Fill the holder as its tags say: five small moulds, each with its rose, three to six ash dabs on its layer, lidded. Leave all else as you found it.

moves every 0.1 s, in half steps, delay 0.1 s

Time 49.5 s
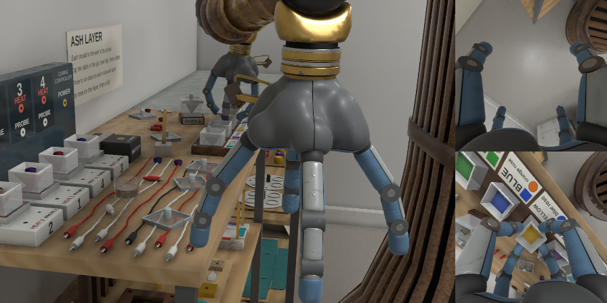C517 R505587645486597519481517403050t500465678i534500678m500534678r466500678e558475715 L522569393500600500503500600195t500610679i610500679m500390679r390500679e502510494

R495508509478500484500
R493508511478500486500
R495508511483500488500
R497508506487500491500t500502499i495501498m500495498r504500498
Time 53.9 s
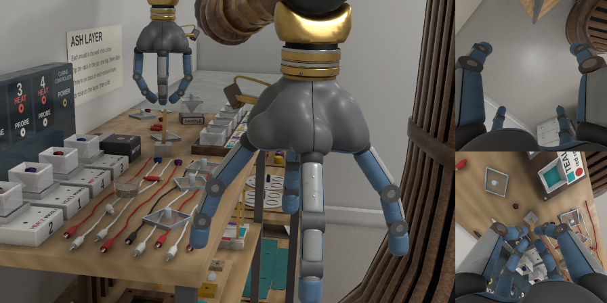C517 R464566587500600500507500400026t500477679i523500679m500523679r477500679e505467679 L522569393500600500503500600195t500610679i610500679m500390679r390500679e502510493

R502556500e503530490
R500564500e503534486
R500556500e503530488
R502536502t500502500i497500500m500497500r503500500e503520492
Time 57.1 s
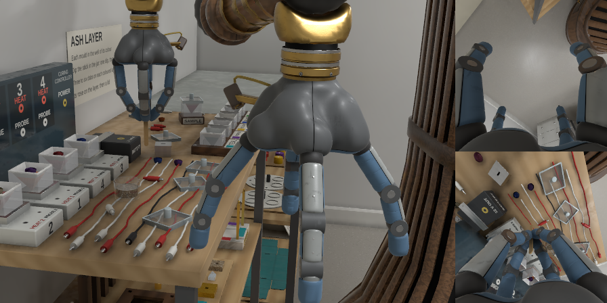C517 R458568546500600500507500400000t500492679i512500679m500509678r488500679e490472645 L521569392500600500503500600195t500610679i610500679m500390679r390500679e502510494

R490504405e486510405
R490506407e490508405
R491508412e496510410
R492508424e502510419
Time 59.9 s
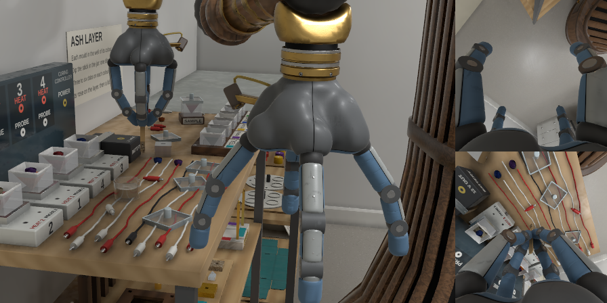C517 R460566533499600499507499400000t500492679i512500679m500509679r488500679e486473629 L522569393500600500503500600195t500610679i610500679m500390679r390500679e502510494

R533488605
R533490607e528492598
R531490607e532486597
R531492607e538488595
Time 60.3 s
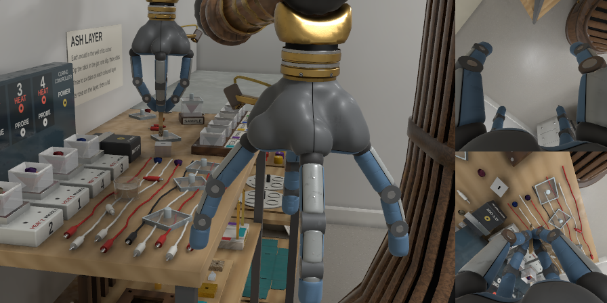C517 R467563556499600499507499400000t500492679i512500679m500509679r488500679e492471653 L522569392500600500503500600195t500610679i610500679m500390679r390500679e502510493

R533494607e544488592
R533496607e550486591
R531496607e556484591
R531498607e559482586
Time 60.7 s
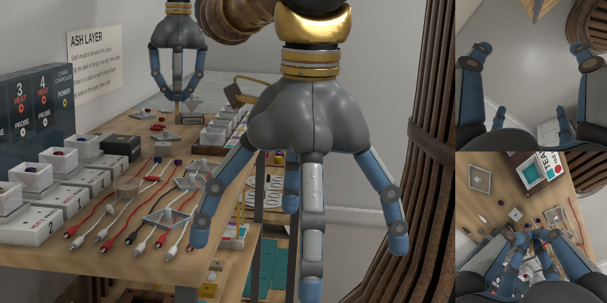C517 R474562580499600499507499400000t500492679i512500679m500509679r488500679e502468675 L521569392500600500503500600195t500610679i610500679m500390679r390500679e502510493

R533498605e563480582
R533498605e567478577
R533500605e572476577
R531500603t500504497r517501490e576478570
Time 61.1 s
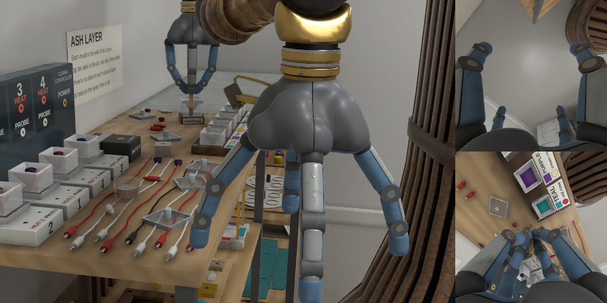C517 R481562603499600499507499400000t500492679i512500679m500509679r488500679e518463694 L522569393500600500503500600195t500610679i610500679m500390679r390500679e502510493

R531500605e577476562
R533500605e581470560
R533502603e582472554
R531502603r517500490e584470549
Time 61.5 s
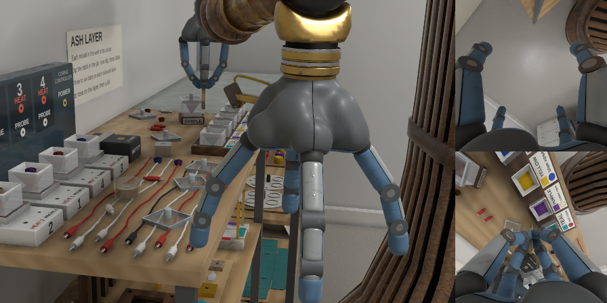C517 R488562627499600499507500400000t500491678i512500679m500509678r488500679e537457710 L522569393500600500503500600195t500610679i610500679m500390679r390500679e502510493

R531502603e581468542
R531504603e580468536
R533506603
R533504603
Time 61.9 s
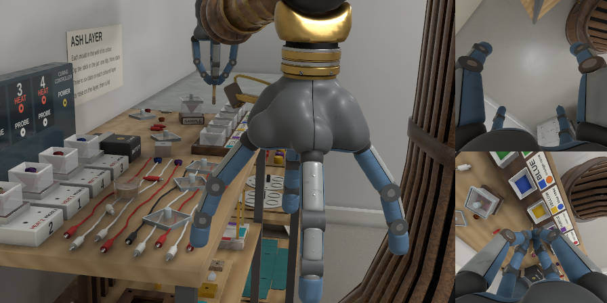C517 R495564650500600499507499400000t500491678i512500679m500509678r488500679e557450720 L522569393500600500503500600195t500610679i610500679m500390679r390500679e502510493

R533504601
R533508601
R531510603e564474511
R531512601
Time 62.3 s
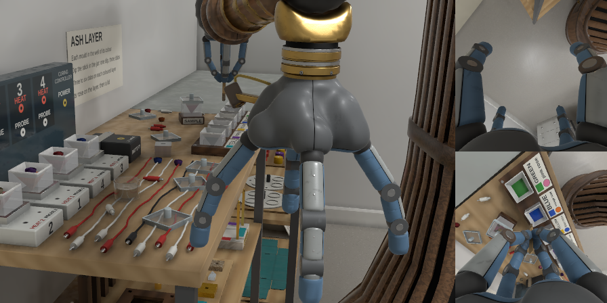C517 R502565673500600499507499400000t500491678i512500679m500509678r488500679e576445725 L522569393500600500503500600195t500610679i610500679m500390679r390500679e502510493

R530512597
R527518584
R521522566
R514526537
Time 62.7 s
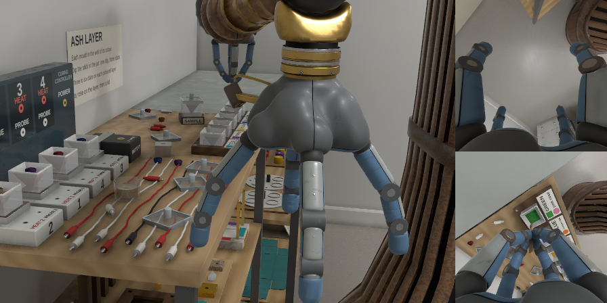C517 R508569694500600499507499400000t500491678i512500679m500509678r488500679e589441726 L522569393500600500503500600195t500610679i610500679m500390679r390500679e502510494

R505528512
R502524498
R502516496
R506498497
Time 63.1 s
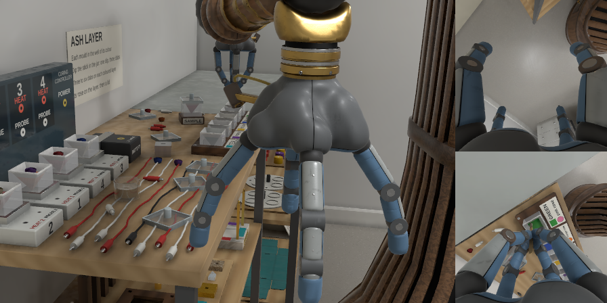C517 R509575697500600499507499400000t500492678i511500679m500509678r488500679e590445726 L521569393500600500503500600195t500610679i610500679m500390679r390500679e502510494

R514488497e504484502
R524488495
R529496493
R521508494
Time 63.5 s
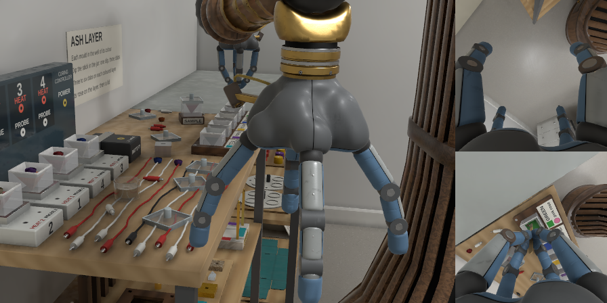C517 R513574696500600500507500400000t500491678i512500679m500509678r488500679e594443726 L521569393500600500503500600195t500610679i610500679m500390679r390500679e502510494

R510514495
R501500494
R499486490
R498488478
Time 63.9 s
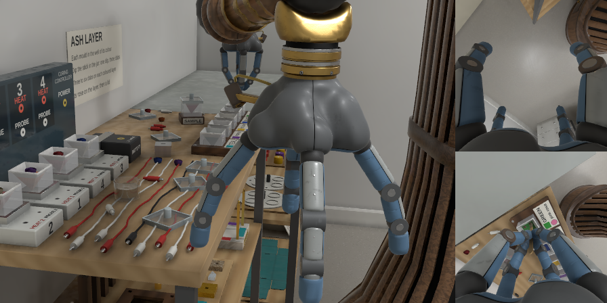C517 R514575696500600500507500400000t500491678i512500679m500509678r488500679e594444726 L522569393500600500503500600195t500610679i610500679m500390679r390500679e502510494

R497496468
R499508476
R501514490
R502496498
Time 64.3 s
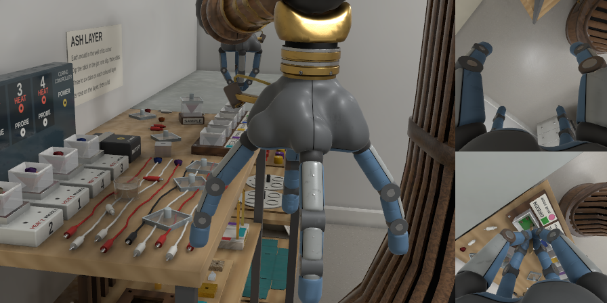C517 R513575691500600500506500400000t500492678i511500679m500509678r488500679e592445726 L522569393500600500503500600195t500610679i610500679m500390679r390500679e502510494

R500476500
R489466507
R477464512
R483476508
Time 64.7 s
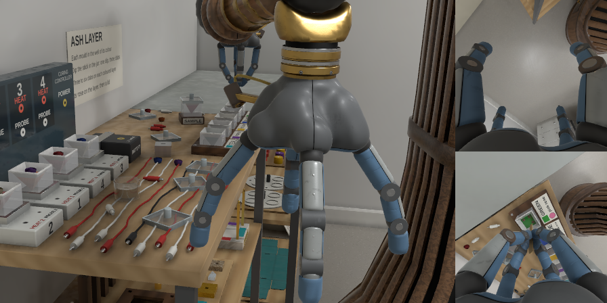C517 R511570692500600500507500400000t500491678i512500679m500509678r488500679e592443726 L522569393500600500503500600195t500610679i610500679m500390679r390500679e502510494

hold
hold
hold
hold
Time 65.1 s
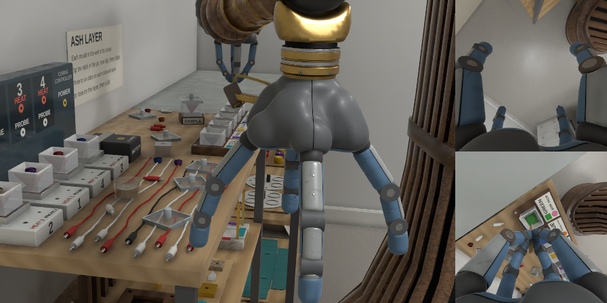C517 R510569693500600500507500400000t500491678i512500679m500509678r488500679e591441726 L522569393500600500503500600195t500610679i610500679m500390679r390500679e502510494

hold
R502498496
hold
hold
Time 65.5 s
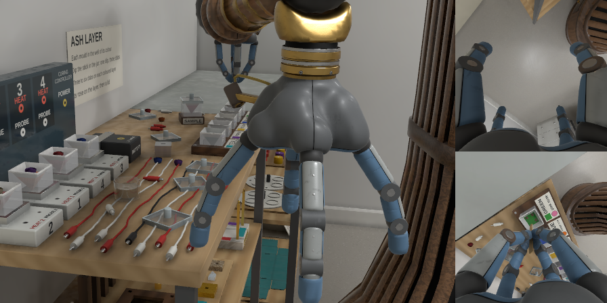C517 R510569693500600500507500400000t500491678i512500679m500509678r488500679e591441726 L522569393500600500503500600195t500610679i610500679m500390679r390500679e502510494

hold
R498488484
R492478467
R484476441e460496498
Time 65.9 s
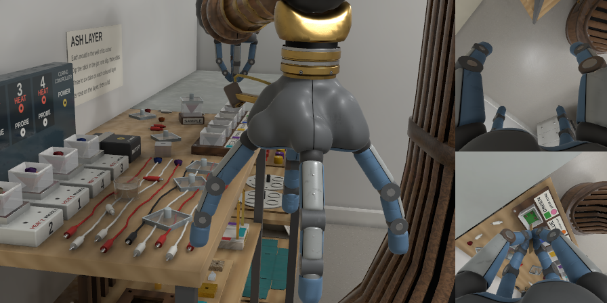C517 R509567691500600500507500400000t500491678i512500679m500509678r488500679e591441726 L522569393500600500503500600195t500610679i610500679m500390679r390500679e502510494

R477482420e445502498
R474486404
R471490400
R471494398
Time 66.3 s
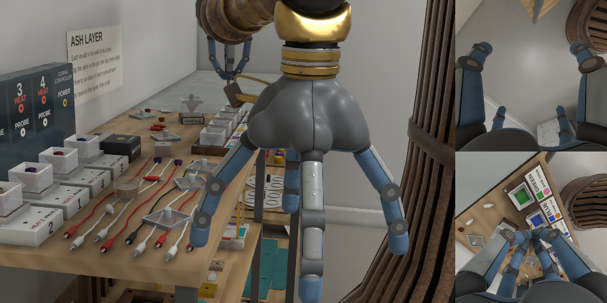C517 R504563673500600500507500400000t500491678i512500679m500509678r488500679e580441726 L521569393500600500503500600195t500610679i610500679m500390679r390500679e502511494

R473496398
R473498398
R471498396e408530471
R471500396
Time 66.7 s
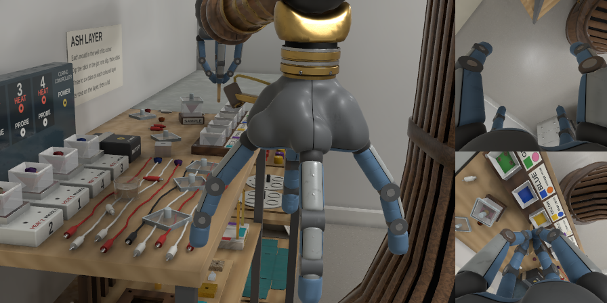C517 R497563650500600500506500400000t500491678i512500679m500509678r488500679e563449722 L522569393500600500503500600195t500610679i610500679m500390679r390500679e502511494

R471500398
R471500398
R471500400
R473502400
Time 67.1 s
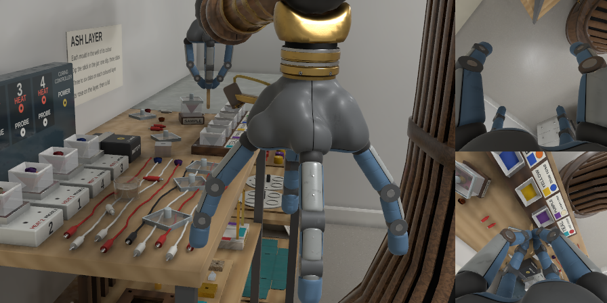C517 R490563628500600500506500400000t500491678i512500679m500509678r488500679e542456713 L521569393500600500503500600195t500610679i610500679m500390679r390500679e502510494

R473502398498500502500e415528437
R471502398
R471502398500500500500
R473504400
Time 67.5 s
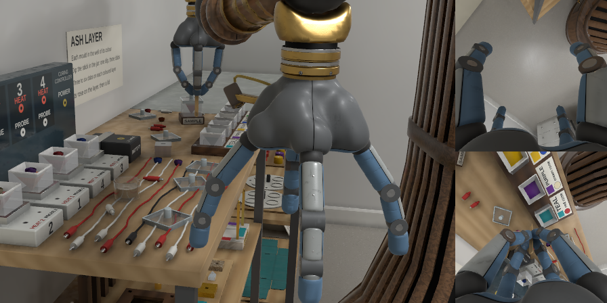C517 R483564605500600500506500400000t500491678i512500679m500509678r488500679e524463700 L521569393500600500503500600195t500610679i610500679m500390679r390500679e502510494

R473504400
R471504400e437522420
R471504400e439518414
R471504400e445516413
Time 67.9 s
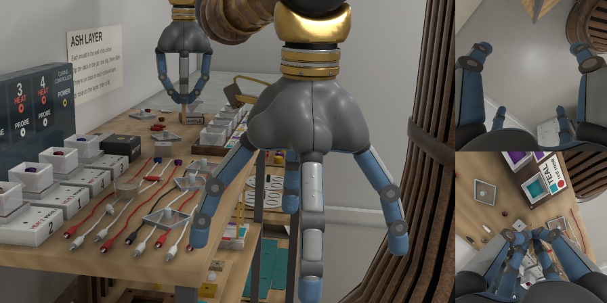C517 R476566583500600500506500400000t500491678i512500679m500509678r488500679e508469681 L521569393500600500503500600195t500610679i610500679m500390679r390500679e502510494

R473504400e453520413
R474504402e456516408
R472506402e460512406
R471506400e466514405
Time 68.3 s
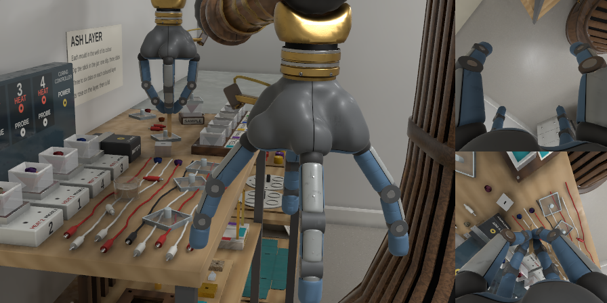C517 R469567560501600501506501400000t500491678i512500679m500509678r488500679e496473661 L521569392500600500503500600195t500610679i610500679m500390679r390500679e502510494

R474506402e472514404
R472506402e476508404
R472508402e482508401
R472508404e485508399
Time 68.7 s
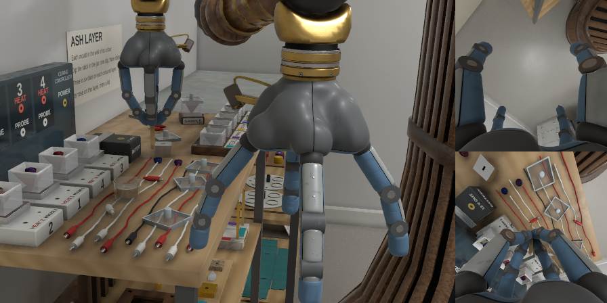C517 R462569538501600501506501400000t500491678i512500679m500509678r488500679e489475639 L521569392500600500503500600195t500610679i610500679m500390679r390500679e502510494

R472508406e491506400
R475508416e496506408
R480508430e502506421
R485508449e504504443
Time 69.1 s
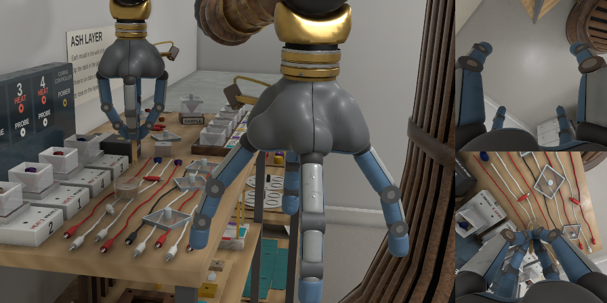C517 R456571517501600501506501400000t500491678i512500679m500509678r488500679e486476616 L521569392500600500503500600195t500610679i610500679m500390679r390500679e502510494

R491506471
R495502488
hold
hold
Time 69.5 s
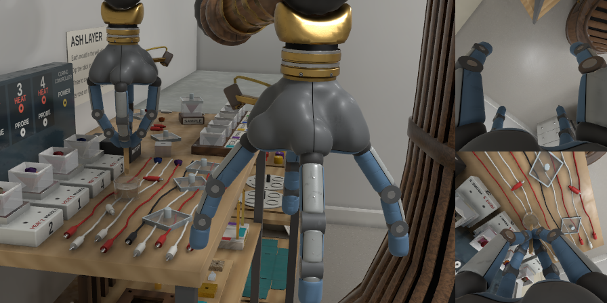C517 R454573511500600500506500400000t500491678i512500679m500509678r488500679e487477607 L522569392500600500503500600195t500610679i610500679m500390679r390500679e502510494

hold
hold
hold
R502498504
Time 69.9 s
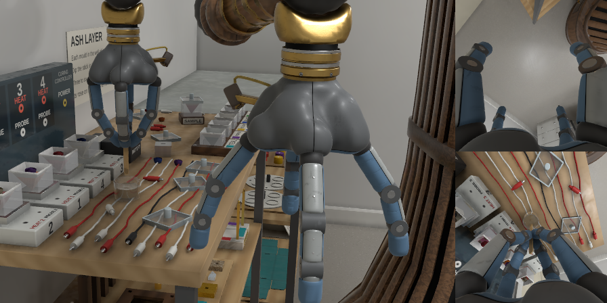C517 R454573511500600500506500400000t500491678i512500679m500509678r488500679e487477607 L522569392500600500503500600195t500610679i610500679m500390679r390500679e502510494

R503498506
hold
hold
hold
